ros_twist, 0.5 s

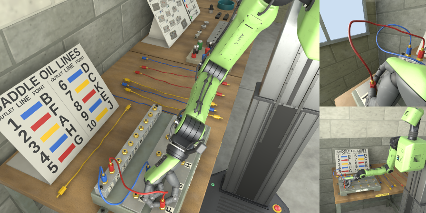R 501 -293 68, 51 36 -78, 60 -80 1, 3, tips 19 35 105, 19 59 107, 6 46 62, -10 43 56. Base. Camera 808 -187 706, -70 -28 -65, -39 92 3

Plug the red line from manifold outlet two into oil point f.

twist: {linear: {x: 0.009, y: 0.000, z: 0.019}, angular: {x: 0.00, y: 0.00, z: 0.00}}
gripper: {position: 0.000}
thumb: {thumb_x: 0.000, thumb_y: 0.000, thumb_z: 0.000}
index: {index_x: 0.000, index_y: 0.000, index_z: 0.000}
middle: {middle_x: 0.000, middle_y: 0.000, middle_z: 0.000}
ring: {ring_x: 0.000, ring_y: 0.000, ring_z: 0.000}
cmd_vel: {linear: {x: 0.000, y: 0.000}, angular: {z: 0.000}}
